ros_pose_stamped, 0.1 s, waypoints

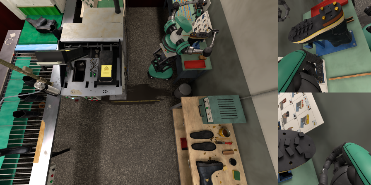R 569 -143 1086, -1 0 -100, 91 41 -1, 3, tips 18 34 106, 19 58 108, 6 45 62, -10 43 55, -22 42 51. L 492 241 1125, -1 24 -97, -2 97 24, 71, tips 15 12 123, 15 -104 124, 6 -43 74, -10 -40 66, -21 -39 59. Base. Camera -930 -908 2448, 11 25 -96, 93 -38 1
right_pose: {position: {x: 0.5690, y: -0.1431, z: 1.0862}, orientation: {x: -0.542, y: -0.841, z: 0.002, w: 0.002}}
right_gripper: {position: 0.0030}
right_thumb: {thumb_x: 0.0177, thumb_y: 0.0338, thumb_z: 0.1059}
right_index: {index_x: 0.0187, index_y: 0.0582, index_z: 0.1077}
right_middle: {middle_x: 0.0064, middle_y: 0.0454, middle_z: 0.0624}
right_ring: {ring_x: -0.0101, ring_y: 0.0432, ring_z: 0.0554}
right_little: {little_x: -0.0218, little_y: 0.0417, little_z: 0.0506}
left_pose: {position: {x: 0.4920, y: 0.2406, z: 1.1252}, orientation: {x: 0.008, y: -0.993, z: -0.121, w: 0.003}}
left_gripper: {position: 0.0708}
left_thumb: {thumb_x: 0.0149, thumb_y: 0.0120, thumb_z: 0.1229}
left_index: {index_x: 0.0151, index_y: -0.1041, index_z: 0.1242}
left_middle: {middle_x: 0.0061, middle_y: -0.0435, middle_z: 0.0745}
left_ring: {ring_x: -0.0099, ring_y: -0.0399, ring_z: 0.0657}
left_little: {little_x: -0.0212, little_y: -0.0390, little_z: 0.0593}
base: {forward: 0.0000, left: 0.0000, turn_left: 0.000}

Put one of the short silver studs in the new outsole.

right_pose: {position: {x: 0.5692, y: -0.0658, z: 1.0894}, orientation: {x: -0.536, y: -0.844, z: 0.002, w: 0.001}}
right_gripper: {position: 0.0000}
right_thumb: {thumb_x: 0.0186, thumb_y: 0.0364, thumb_z: 0.1036}
right_index: {index_x: 0.0194, index_y: 0.0535, index_z: 0.1056}
right_middle: {middle_x: 0.0064, middle_y: 0.0441, middle_z: 0.0638}
right_ring: {ring_x: -0.0103, ring_y: 0.0436, ring_z: 0.0551}
right_little: {little_x: -0.0211, little_y: 0.0409, little_z: 0.0512}
left_pose: {position: {x: 0.4919, y: 0.2399, z: 1.1252}, orientation: {x: 0.003, y: -0.993, z: -0.119, w: 0.001}}
left_gripper: {position: 0.0702}
left_thumb: {thumb_x: 0.0148, thumb_y: 0.0122, thumb_z: 0.1229}
left_index: {index_x: 0.0158, index_y: -0.1053, index_z: 0.1239}
left_middle: {middle_x: 0.0060, middle_y: -0.0435, middle_z: 0.0744}
left_ring: {ring_x: -0.0100, ring_y: -0.0400, ring_z: 0.0649}
left_little: {little_x: -0.0210, little_y: -0.0396, little_z: 0.0585}
base: {forward: -0.0004, left: 0.0002, turn_left: 0.000}
